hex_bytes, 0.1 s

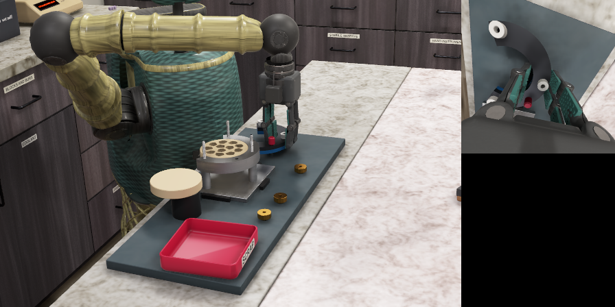R 82 627 1526, 0 100 0, 92 0 -40, 35. Camera 1700, -2 40 92, 100 5 0

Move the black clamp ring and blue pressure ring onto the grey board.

7FD80083C800800800FFF
